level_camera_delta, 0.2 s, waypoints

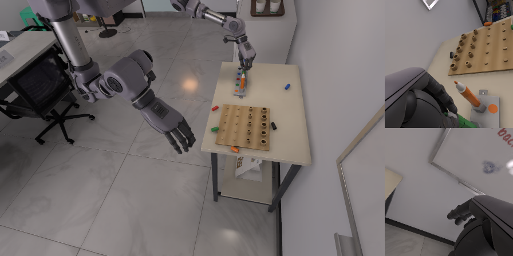R -104 492 384, 0 100 0, 87 0 -49, 96, tips 15 -12 123, 26 105 124, 5 106 125, -16 106 122, -40 102 103. L 223 714 1007, 0 100 1, -46 -1 89, 5, tips 15 -38 125, 21 -57 125, 5 -57 125, -12 -42 56, -28 -40 51. Base. Camera 849, -8 77 63, 100 10 0

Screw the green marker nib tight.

R500500500500502500500 L500500500499556502495t501485495i499507497m500506497r500500500l500501501 B500500500
